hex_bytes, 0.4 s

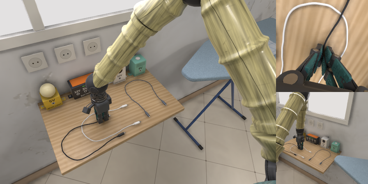R -131 734 503, 0 100 0, -53 0 85, 11. Camera 752, 4 73 68, 100 -6 0

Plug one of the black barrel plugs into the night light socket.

83381B6968007FB6CBF38
